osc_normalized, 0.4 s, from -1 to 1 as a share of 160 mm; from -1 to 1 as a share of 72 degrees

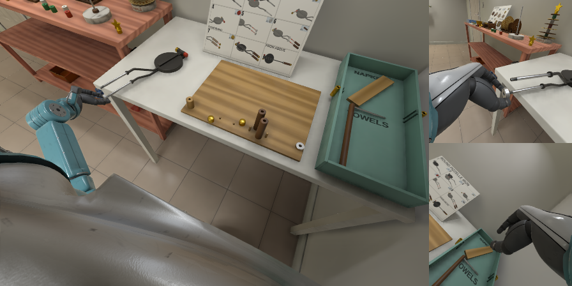R 624 -241 290, 49 11 -87, 84 19 50, 12, tips 15 28 124, 15 67 126, 6 44 74. L 389 617 23, 71 -18 -68, -25 -97 0, 12, tips 15 -28 124, 15 -64 125, 7 -45 64. Base. Head 26 59. Camera 141 30 514, 46 23 -86, 45 -90 0

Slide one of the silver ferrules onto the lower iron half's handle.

[0.000, 0.000, 0.000, 0.000, 0.000, 0.000, 0.74, 0.000, 0.000, 0.000, 0.000, 0.000, 0.000, 0.000, 0.000, 0.000, 0.098, -0.027, -0.003, 0.000, 0.000, 0.000, 1.00, 0.000, 0.000, 0.000, 0.000, 0.000, 0.000, 0.000, 0.000, 0.000, 0.000, 0.000, 0.000, 0.000, 0.000]
